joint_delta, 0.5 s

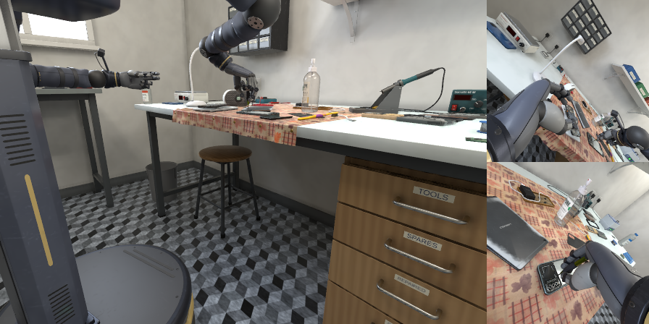R joints 58 27 -85 93 22 -108 123, 549 -188 816, 10 -12 -99, 50 -85 16, 3, tips 15 38 124, 23 57 126, 6 55 125, -10 40 63, -21 39 57. L joints -17 27 7 103 120 -36 -3, 470 230 905, 29 -96 0, -96 -29 0, 35, tips 15 -22 124, 24 -72 125, 6 -72 125, -10 -40 66, -22 -39 59. Torso joints 704. Base. Camera -283 -670 856, 82 49 -29, 52 -86 0

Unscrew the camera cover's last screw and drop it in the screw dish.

R498532478535482560454497t502515494i498490496m500493497r500500495l500501496 L502501498500498502502499t500500500i500500500m500500500r500500500l500500499 B500500500
